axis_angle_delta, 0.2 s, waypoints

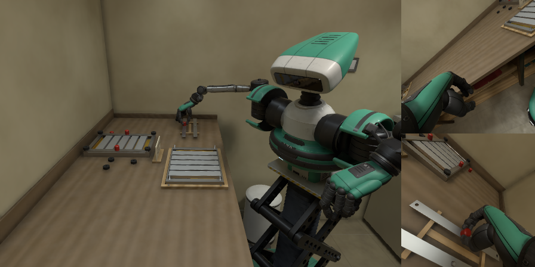R 160 -745 46, 0 0 -100, 87 -49 0, 13, tips 16 30 124, 24 56 125, 6 61 125, -10 43 56, -22 42 51. L 327 310 195, -1 0 -100, -88 48 1, 16, tips 15 -31 125, 23 -61 126, 7 -62 126, -10 -40 66, -21 -39 59. Base. Camera 848 544 573, -49 -78 -38, -85 52 3

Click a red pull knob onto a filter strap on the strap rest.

right position: 0.0 -0.1 0.0; rotation: 0.71 -0.18 0.68 0.6; gripper: 0.0; thumb: -0.1 1.1 -0.3; index: -0.1 -0.5 -0.2; middle: 0.0 -0.6 -0.2; ring: 0.0 0.0 0.0; little: 0.0 0.0 0.0
left position: 0.0 0.0 0.0; rotation: 0.47 0.46 -0.75 0.4; gripper: 1.6; thumb: 0.0 0.0 0.0; index: 0.0 0.1 -0.1; middle: 0.0 0.1 -0.1; ring: 0.0 0.0 0.0; little: 0.1 0.0 -0.2
base: 0.0 0.0 0.0
